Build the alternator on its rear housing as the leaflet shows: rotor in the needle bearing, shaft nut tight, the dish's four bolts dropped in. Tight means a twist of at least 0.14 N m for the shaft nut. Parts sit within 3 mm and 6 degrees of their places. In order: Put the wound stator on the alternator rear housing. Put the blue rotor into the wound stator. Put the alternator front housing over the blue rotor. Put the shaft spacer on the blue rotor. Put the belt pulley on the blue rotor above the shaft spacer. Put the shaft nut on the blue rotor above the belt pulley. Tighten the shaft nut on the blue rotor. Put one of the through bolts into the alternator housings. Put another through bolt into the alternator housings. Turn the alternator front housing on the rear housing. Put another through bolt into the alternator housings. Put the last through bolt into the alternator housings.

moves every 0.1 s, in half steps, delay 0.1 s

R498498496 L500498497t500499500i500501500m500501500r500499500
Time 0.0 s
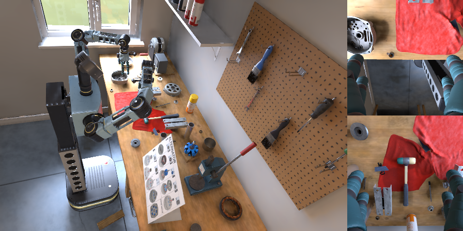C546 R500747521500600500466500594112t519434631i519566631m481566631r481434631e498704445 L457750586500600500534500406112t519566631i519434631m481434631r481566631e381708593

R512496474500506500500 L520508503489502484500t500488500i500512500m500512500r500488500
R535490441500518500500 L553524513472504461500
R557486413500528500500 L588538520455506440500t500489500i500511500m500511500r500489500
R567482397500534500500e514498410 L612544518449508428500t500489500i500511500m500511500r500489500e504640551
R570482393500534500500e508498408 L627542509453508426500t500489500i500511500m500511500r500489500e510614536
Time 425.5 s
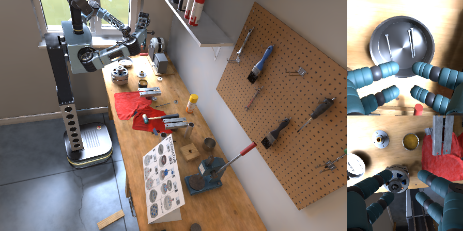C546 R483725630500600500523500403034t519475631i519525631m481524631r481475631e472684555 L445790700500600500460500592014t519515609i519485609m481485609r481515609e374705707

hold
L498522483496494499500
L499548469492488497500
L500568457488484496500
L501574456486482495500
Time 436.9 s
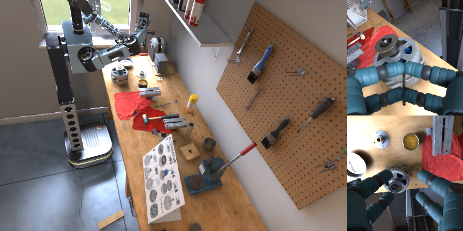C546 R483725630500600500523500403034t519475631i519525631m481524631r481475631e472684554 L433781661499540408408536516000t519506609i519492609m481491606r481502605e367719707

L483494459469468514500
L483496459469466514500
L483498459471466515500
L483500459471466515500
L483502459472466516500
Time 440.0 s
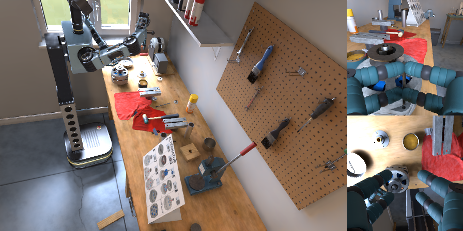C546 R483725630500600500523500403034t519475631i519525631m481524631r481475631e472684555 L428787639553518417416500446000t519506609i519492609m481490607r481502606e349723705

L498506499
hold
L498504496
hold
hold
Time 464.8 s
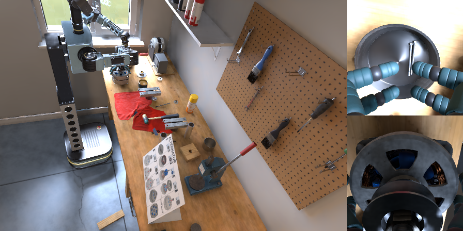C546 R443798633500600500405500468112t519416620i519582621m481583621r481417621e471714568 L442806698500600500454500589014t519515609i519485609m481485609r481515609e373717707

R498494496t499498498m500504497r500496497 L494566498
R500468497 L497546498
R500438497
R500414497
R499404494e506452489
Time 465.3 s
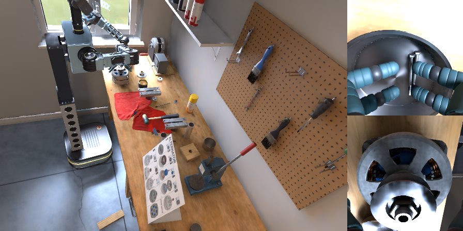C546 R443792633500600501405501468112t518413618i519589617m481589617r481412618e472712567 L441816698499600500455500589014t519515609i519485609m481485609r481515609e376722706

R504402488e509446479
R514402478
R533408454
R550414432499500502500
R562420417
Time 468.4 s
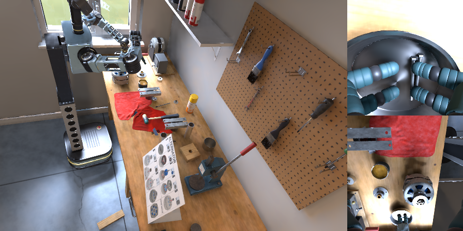C546 R473742595500600500405500468112t518413618i519589617m481589617r481412618e477690518 L442819698499600501455499589014t519515609i519485609m481485609r481515609e377723705

L501508493t500502501
L503506490r500502501
L503506487e511496499
L504504485t500502502r500502502e511496499
L505502484
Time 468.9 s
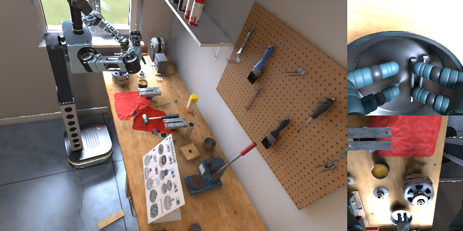C546 R473742595500600500405500468112t518413618i519589617m481589617r481412618e477691518 L442820697499600501455499589014t519515608i519485609m481485609r481515608e378723705

Li500499500
hold
L499502494t500500501
hold
Lt500499500
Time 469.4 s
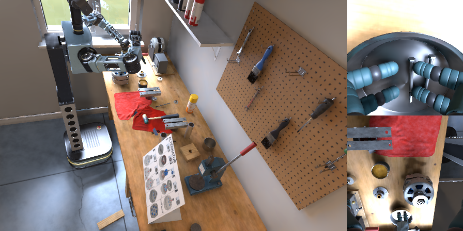C546 R473742595500600500405500468112t518413618i519589617m481589617r481412618e477691518 L443820695500600500455500589016t519517610i519484609m481485609r481517609e380723705

Lr500500501
Lt500498499i500502499m500502499r500497499
L498500499t500496498i500506497m500506497r500494497
L497498500t500494496i500509495m500509495r500491494
L496496505
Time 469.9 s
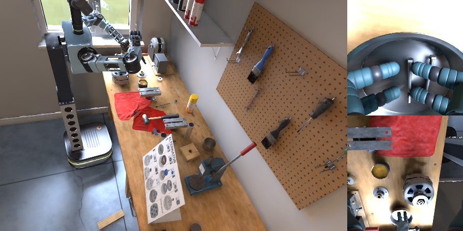C546 R473742595500600500405500468112t518413618i519589617m481589617r481412618e477691518 L443820695500600500455500589011t519514608i519487608m481488608r481513608e380723705

L492496504t500499500i500501500m500500501r500499500
L489498501t500503503i500495504m500494504r500505504
L487498497t500504503
L486498495
L489500494
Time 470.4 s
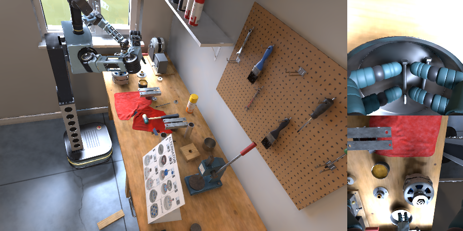C546 R473742595500600500405500468112t518413618i519589617m481589617r481412618e477691518 L442820695500600500455500589010t519513609i519487608m481487609r481513608e378722705

hold
L494504498
hold
Lt500500501
hold
Li500499500
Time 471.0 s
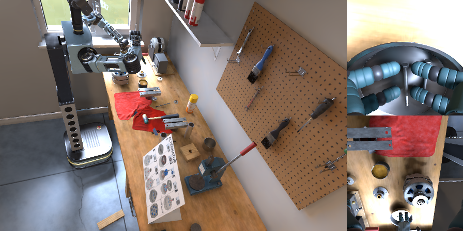C546 R473742595500600500405500468112t518413618i519589617m481589617r481412618e477691518 L441820695499600500455499590012t519514609i519486609m481486609r481514609e378722705

hold
Lt500495500i500505500m500505500r500495500
L497504498i500505500
Lt500494499m500505500
Lt500494499i500505500m500505500r500495500
Lt500495500i500505500m500505500r500495500
Lt500501500i500500499r500495500
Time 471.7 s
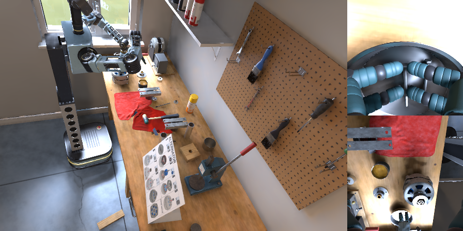C546 R473742595500600500405500468112t518413618i519589617m481589617r481412618e477691518 L441820695499600500455499590003t519509609i519490609m481491609r481509609e378722705

Lt500498498i500504497m500503498r500497498
Lt500497497m500502497r500498497
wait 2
Lm500501499r500499499
hold
L498502499
hold
L498498499
L498494499
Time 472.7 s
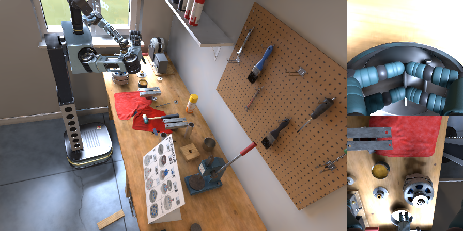C546 R473742595500600500405500468112t518413618i519589617m481589617r481412618e477691518 L441820695499600500455500589000t519508608i519491609m481494608r481506608e378722705

L498488499
L498480499
L498474499i500504497m500502499r500498499
L500464497i500505497
L500458497t500497498i500505496m500503498r500497498
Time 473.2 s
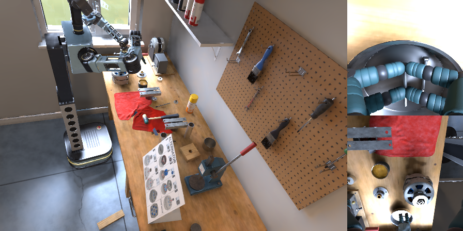C546 R473742595500600500405500468112t518413618i519589617m481589617r481412618e477691518 L440817695500600500455500589000t519507608i519492608m481494608r481506608e376721706

L500466497i500506496m500504498r500496498
L498480499
Lt500496497i500507495m500505497r500495497
hold
Lt500495496i500508494m500506495r500494495
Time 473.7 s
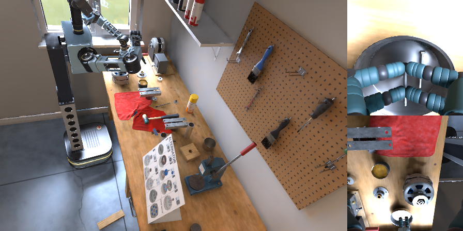C546 R473742595500600500405500468112t518413618i519589617m481589617r481412618e477691518 L441812695500600500455500589000t519507608i519492608m481494608r481506608e374719706

hold
L498482496499500502500t500494495i500509493m500507494r500493494
L496452495496500502500
L496430489489498504500i500510492m500508493r500492493
L493426479475494509500
L492436471465492513500t500493494i500511491m500509492r500491492
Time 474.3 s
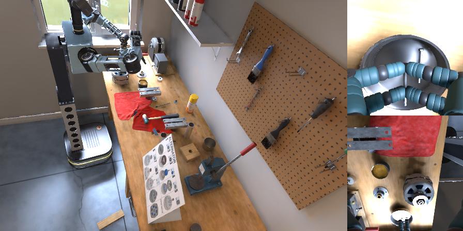C546 R473742595500600500405500468112t518413618i519589617m481589617r481412618e477691518 L440806695499600498455501589000t519507608i519492608m481494608r481506608e373717707

L491448465458490515500m500510492r500490492
L493456464456488514500t500492494r500490491
L491462463456486514500i500512490m500511491r500489491
L491466463456486514500t500492493r500489490
L488470463456486514500i500513489m500512490r500488489
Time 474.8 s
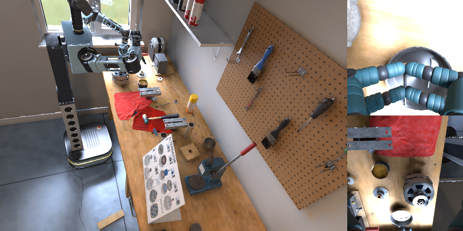C546 R473742595500600500405500468112t518413618i519589617m481589617r481412618e477691518 L439795688491595471448520583000t519507608i519493608m481494608r481506608e371716707

L488470463456484514500
L488472463456482514500t500491493i500514488m500513489
L491474463457482513500t500491492i500514487m500513488r500487487
L491476463457480513500
L489478461457478513500t500490491i500515486m500514487r500486486
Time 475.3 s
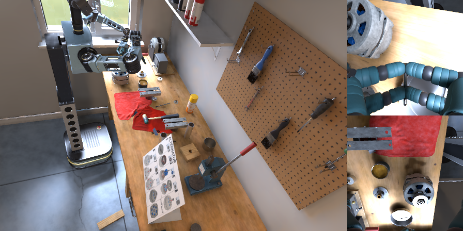C546 R473742595500600500405500468112t518413618i519589617m481589617r481412618e477691518 L437789680488581443436538567000t519507608i519493608m481494608r481506608e371718707

L487480462459478514500
L487480462460476512500
L487482462460476512500
L488484460460474512500
L488484460462474513500
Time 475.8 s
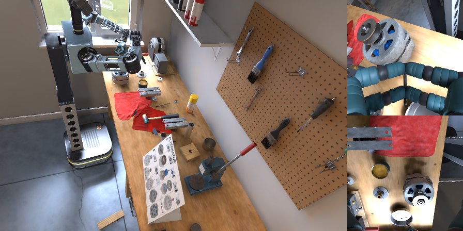C546 R473742595500600500405500468112t518413618i519589617m481589617r481412618e477691518 L435785672492560421423547543000t519507608i519493608m481494608r481506608e369721707

L488486460465472513500
L488488460465472513500
L486490459465470513500
L486490459466470514500
L485492461466468514500
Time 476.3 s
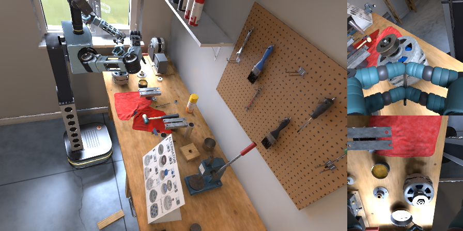C546 R473742595500600500405500468112t518413618i519589617m481589617r481412618e477691518 L433782663505538407413547515000t519507608i519493608m481494608r481506608e363723707

L486494459468468516500
L485496458468468516500
L485496458469466517500
L485498458472466516500
L486498459474464518500
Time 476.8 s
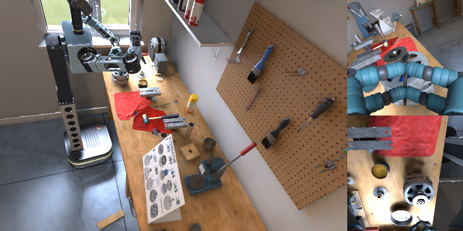C546 R473742595500600500405500468112t518413618i519589617m481589617r481412618e477691518 L431780655523517404409537484000t519507608i519493608m481494608r481506608e356725706

L485500458474466518500
L485502458475464519500
L486504456475464519500t500491493i500513489m500513489r500487488
L486506456477464520500t500492494i500512490m500511490r500489489
L486510456476464522500t500493495i500510492m500510492r500490491
